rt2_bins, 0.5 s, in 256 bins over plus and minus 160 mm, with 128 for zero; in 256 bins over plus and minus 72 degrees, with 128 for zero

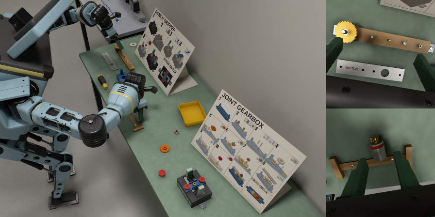R 537 -257 55, -1 -1 -100, 25 -97 1, 40. L 547 250 121, 35 3 -93, 16 -99 2, 110. Base. Camera 358 -1254 1184, 20 65 -74, 96 -29 0

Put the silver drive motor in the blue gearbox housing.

0 129 125 102 128 128 130 162 128 128 128 128 128 128 0 128 128 128
